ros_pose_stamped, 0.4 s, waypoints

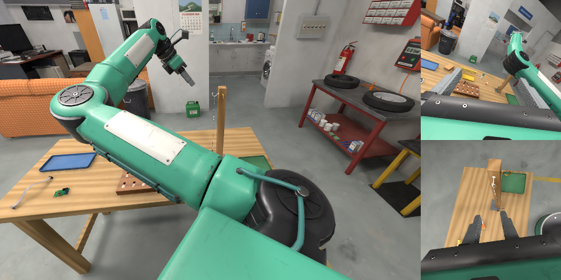R 522 -664 498, -33 -48 -82, -82 58 -1, 37. L 487 43 562, 41 -91 -7, -85 -41 32, 110. Camera 99 -76 726, 39 -70 -59, -87 -48 0
right_pose: {position: {x: 0.5221, y: -0.6640, z: 0.4984}, orientation: {x: 0.436, y: -0.847, z: 0.143, w: 0.267}}
right_gripper: {position: 0.0368}
left_pose: {position: {x: 0.4866, y: 0.0430, z: 0.5624}, orientation: {x: 0.671, y: -0.292, z: 0.503, w: 0.460}}
left_gripper: {position: 0.1100}

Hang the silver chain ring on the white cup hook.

right_pose: {position: {x: 0.5349, y: -0.6500, z: 0.5130}, orientation: {x: 0.436, y: -0.848, z: 0.142, w: 0.266}}
left_pose: {position: {x: 0.4865, y: 0.0427, z: 0.5625}, orientation: {x: 0.671, y: -0.292, z: 0.503, w: 0.460}}
